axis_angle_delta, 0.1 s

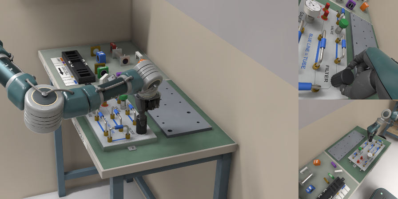R 541 -286 59, -1 -1 -100, 43 90 -1, 16, tips 13 25 124, 17 68 126, 6 44 66, -9 40 58, -21 40 53. Base. Camera 8 -1581 840, 35 82 -45, 92 -38 2

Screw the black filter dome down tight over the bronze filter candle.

position: -0.1 -0.1 0.0; rotation: 0.00 -0.02 -1.00 24.5; gripper: 0.0; thumb: 0.7 2.6 -0.9; index: 0.3 -2.9 -1.1; middle: 0.0 0.0 -0.3; ring: -0.1 0.1 -0.2; little: 0.0 0.1 -0.2
base: 0.0 0.0 0.0
